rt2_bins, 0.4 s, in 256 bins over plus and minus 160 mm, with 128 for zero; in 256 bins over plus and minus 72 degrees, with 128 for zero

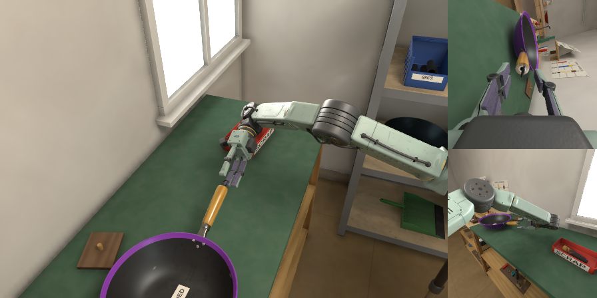R 832 96 133, 0 95 -30, 29 29 91, 46. Base. Camera 514 801 845, 33 -71 -62, -92 -39 -4

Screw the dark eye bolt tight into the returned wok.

0 128 138 124 127 148 121 255 128 128 128
